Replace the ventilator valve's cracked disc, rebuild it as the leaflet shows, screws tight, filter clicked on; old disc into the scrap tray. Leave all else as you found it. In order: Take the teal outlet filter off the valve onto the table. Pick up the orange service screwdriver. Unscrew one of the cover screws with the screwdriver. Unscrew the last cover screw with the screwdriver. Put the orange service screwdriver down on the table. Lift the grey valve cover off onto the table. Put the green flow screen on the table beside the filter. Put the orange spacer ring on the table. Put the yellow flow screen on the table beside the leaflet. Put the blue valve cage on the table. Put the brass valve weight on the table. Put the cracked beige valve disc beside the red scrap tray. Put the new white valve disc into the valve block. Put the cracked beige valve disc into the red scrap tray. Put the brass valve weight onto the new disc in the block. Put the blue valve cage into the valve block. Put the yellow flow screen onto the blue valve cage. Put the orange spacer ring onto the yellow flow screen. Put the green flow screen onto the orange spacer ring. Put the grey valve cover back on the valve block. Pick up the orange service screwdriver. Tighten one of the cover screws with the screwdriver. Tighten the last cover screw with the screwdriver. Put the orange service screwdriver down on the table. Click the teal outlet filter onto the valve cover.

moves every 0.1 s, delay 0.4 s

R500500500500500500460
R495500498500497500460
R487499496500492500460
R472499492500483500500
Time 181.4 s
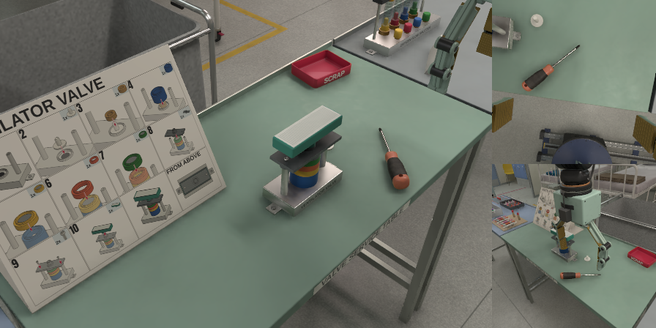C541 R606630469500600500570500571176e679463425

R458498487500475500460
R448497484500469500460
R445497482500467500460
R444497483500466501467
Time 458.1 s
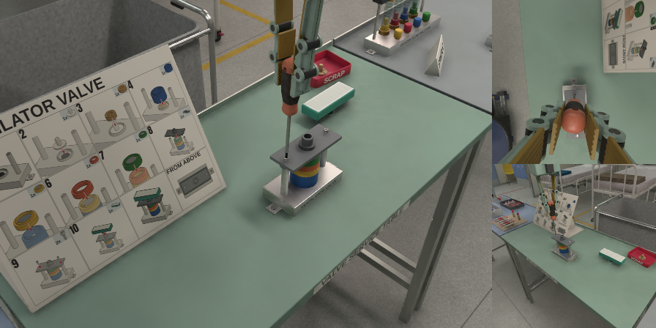C541 R522611434500600500459500591031e633495409

R499503500500544500500
R499503501500544500500
R499503500500544500500
R499503500500544500500
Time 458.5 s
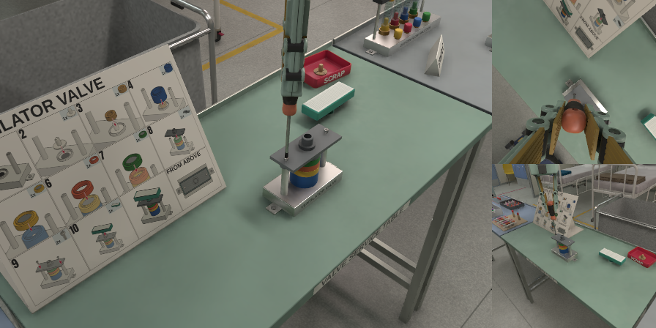C541 R522611434500600500520500598031e633495408

R499503501500544500500
R500503501500544500500
R500503501500544501500
R499503501500544500500
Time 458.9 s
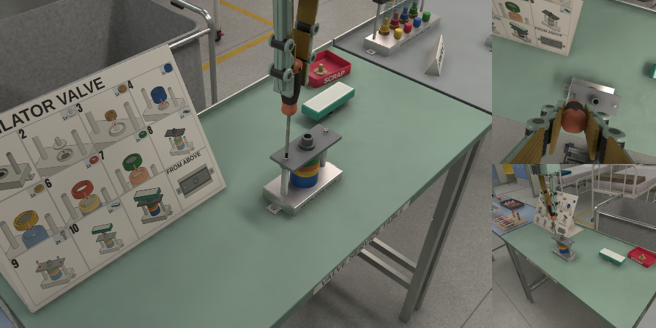C541 R522611434500600500573500568031e633495409

R499503501500544500500
R500503501501544500500
R500503501501544501500
R500503501500545500500
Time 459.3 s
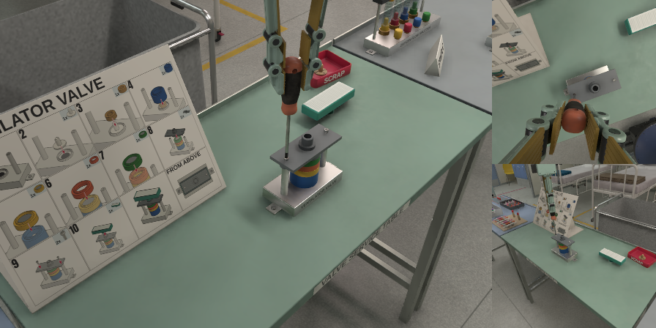C541 R522611435500600500599500513031e632495409

R500503501500545500500
R500503501501544500500
R501503500501544500500
R500503501501533500500
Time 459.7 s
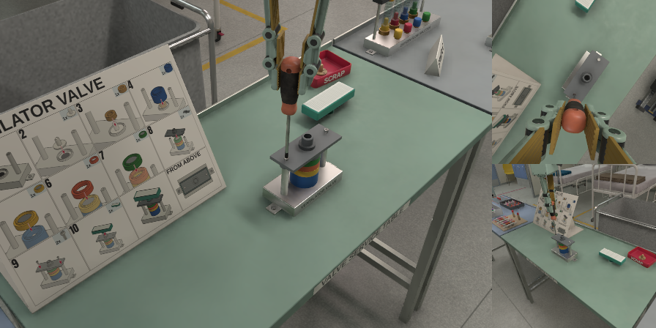C541 R522611435500600500588500453031e632496409

R500503501500517500500
hold
hold
R500502500
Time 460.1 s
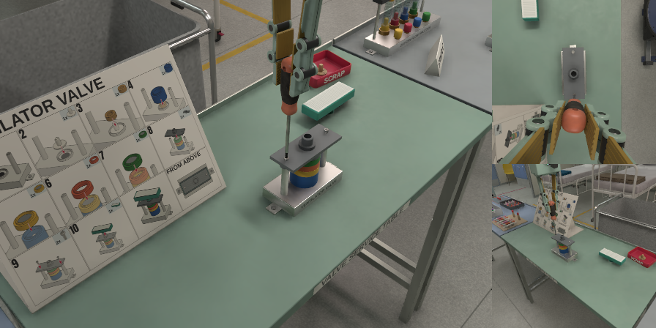C541 R522611435500600500549500413031e633495409

R500498500
R500495500501497500500
R500494500500483500500
R500497499500467500500
